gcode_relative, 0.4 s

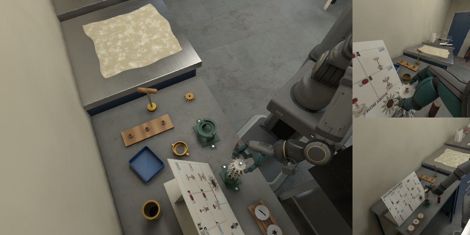R 480 -22 191, 63 -9 -77, -14 -99 0, 27, tips 13 12 105, 12 67 106, 6 37 62. Camera 741 7 888, -29 -37 -88, -72 70 -5

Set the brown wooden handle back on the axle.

G91 G1 X-8.0 Y-3.7 Z24.4 A-0.9 B3.3 C9.7 S22.5
M100 (thumb) 0.1 -0.5 0.0
M100 (index) 0.0 -0.1 -0.2
